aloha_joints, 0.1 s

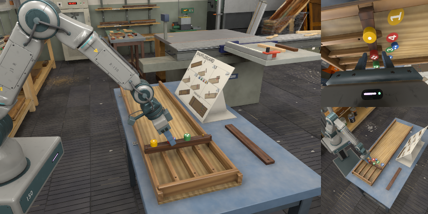R joints -12 31 2 109 -4 15 4, 623 137 934, 42 10 -90, -23 97 1, 44. Torso joints 519. Base. Camera 604 -629 1419, -2 91 -42, 100 0 -3
[-0.203, 0.536, 0.042, 1.899, -0.066, 0.259, 0.068, 0.40, 0.519, 0.000, 0.000, 0.000]

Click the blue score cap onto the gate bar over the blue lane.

[-0.202, 0.515, 0.045, 1.892, -0.065, 0.285, 0.067, 0.40, 0.519, 0.000, 0.000, 0.000]
